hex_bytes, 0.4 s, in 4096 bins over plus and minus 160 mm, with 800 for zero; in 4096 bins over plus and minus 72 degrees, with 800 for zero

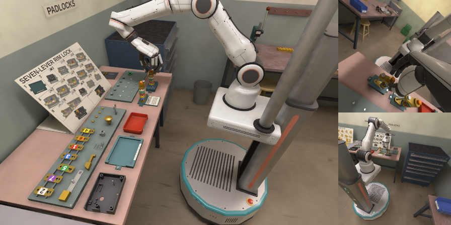R -90 489 951, 3 100 1, 99 -3 -11, 29, tips 21 41 177, 34 91 178, 9 92 178, -14 57 93, -30 56 84. Base. Camera 1443, 2 65 76, 100 -3 0

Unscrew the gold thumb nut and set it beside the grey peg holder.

8148028147FC7D6C8DC998008008008008008008008008008008008007FB7FF80C800800800
